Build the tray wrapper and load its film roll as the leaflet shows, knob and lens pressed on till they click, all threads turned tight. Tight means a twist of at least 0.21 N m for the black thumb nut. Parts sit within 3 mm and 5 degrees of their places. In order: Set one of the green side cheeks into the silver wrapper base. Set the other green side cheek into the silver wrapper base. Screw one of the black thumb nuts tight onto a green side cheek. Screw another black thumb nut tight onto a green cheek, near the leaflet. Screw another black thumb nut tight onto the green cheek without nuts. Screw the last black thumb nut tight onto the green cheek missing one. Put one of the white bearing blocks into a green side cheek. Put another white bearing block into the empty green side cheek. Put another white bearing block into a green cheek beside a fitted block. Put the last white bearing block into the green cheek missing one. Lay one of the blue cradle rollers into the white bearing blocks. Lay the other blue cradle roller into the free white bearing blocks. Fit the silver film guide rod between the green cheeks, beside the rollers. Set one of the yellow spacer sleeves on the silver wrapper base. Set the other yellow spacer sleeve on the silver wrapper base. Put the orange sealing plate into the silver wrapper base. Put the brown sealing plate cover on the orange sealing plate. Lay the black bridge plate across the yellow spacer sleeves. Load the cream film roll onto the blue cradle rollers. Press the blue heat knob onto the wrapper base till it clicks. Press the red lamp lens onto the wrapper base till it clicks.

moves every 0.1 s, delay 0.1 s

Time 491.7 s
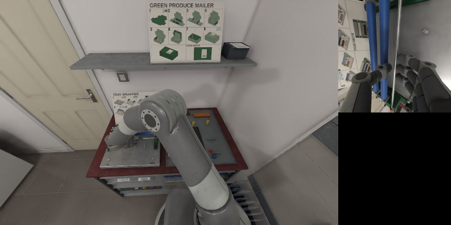C544 R433680368498582557505557418011t500480675i530516678m500515678r470515678e498552304

R523471511496506500500i500511500m500512500r500512500
R535478516495508500500t500495500i500505500m500505500r500505500
R544485519494510500500t500497500
R547490520494511500500m500499500
R547494520494510501500
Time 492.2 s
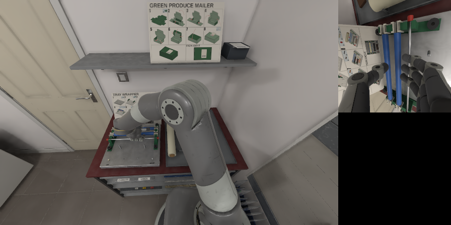C544 R451668375505586550492550414033t500471676i530527678m500528678r470527678e511544303

R547497521493511501500
R548498521493512501500
R547499521493511501500
R547499520493511502500
R548500520493512502500
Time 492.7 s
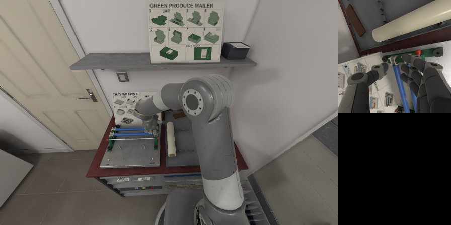C544 R477666387512592537473538412033t500471676i530527678m500527678r470527678e524542306

R548500521493512503500
R547499521493512503500
R548499521494512503500
R548500520494512503500
R548500520494512504500
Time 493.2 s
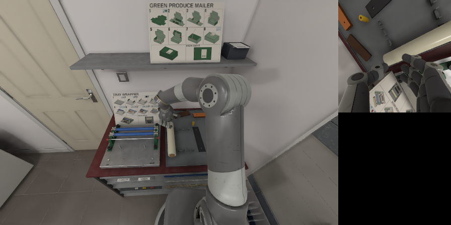C544 R504666398513597521451525416033t500471676i530527678m500527678r470527678e537544312

R548500521494512504500
R549501521494512504500
R549502520495511504500
R548504520496511505500
R548506520496511505500
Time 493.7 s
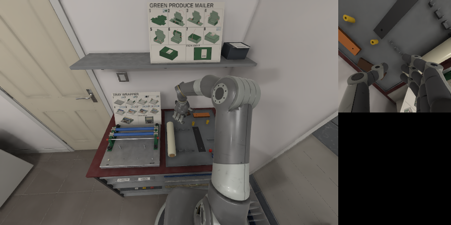C544 R531667409508599508432511428033t500471676i530527678m500527678r470527678e549550320

R547511519496510504500
R544518518496510504500
R537524515497509504500
R527528511498507504500
R516527507499505503500
